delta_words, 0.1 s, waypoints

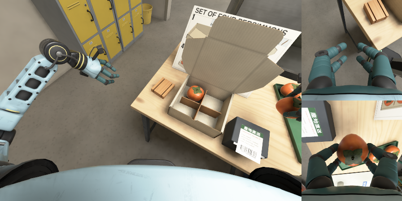R 483 363 187, 6 99 8, 52 -10 85, 60, tips 19 -35 131, 19 41 131, -19 35 131, -19 -31 131. L -175 420 385, 54 79 28, 46 0 -89, 23, tips 19 20 131, 19 -19 131, -19 -20 131, -19 20 131. Base. Camera 526, 0 86 51, 100 0 0

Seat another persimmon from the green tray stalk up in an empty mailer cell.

R left 120 up 10 away 30 tipaway 2 close 14t500506499i500491499m500493499r500507498 L right 0 cw 1 close 1t500499500i500500500m500500500r500500500 B500500500
